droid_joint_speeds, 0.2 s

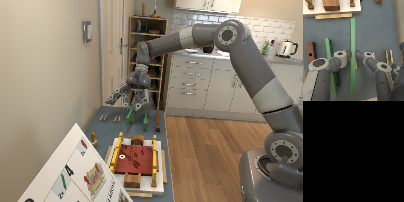R joints 31 38 12 75 -9 95 -65, 652 -125 100, 0 47 -88, 98 16 8, 3, tips 0 -15 175, 30 109 168, 0 11 177, -30 108 169. Torso joints 562. Base. Camera 327 604 488, 28 -87 -40, -94 -34 8

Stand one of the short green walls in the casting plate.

[-0.25, -0.72, -0.12, 0.83, 0.42, -0.73, 0.98, 1.00, 0.000, 0.000, 0.000, 0.000, -0.026, 0.011, 0.000, 0.000, 0.000, 0.000, -0.026, 0.016, 0.000, 0.000, 0.000, 0.00]
